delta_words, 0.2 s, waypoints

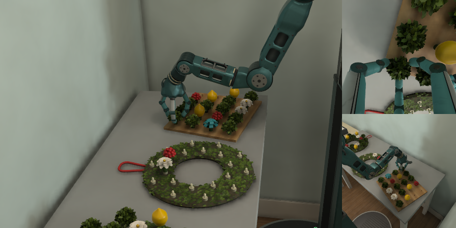R -36 792 1545, 0 100 0, 81 0 -59, 50, tips 0 -32 152, 29 17 152, -29 17 152. Base. Camera 1695, -3 45 89, 100 7 0

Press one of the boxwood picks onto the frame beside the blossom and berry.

R up 22 near 2 close 14t500525489i468482483m532482483 B500500500
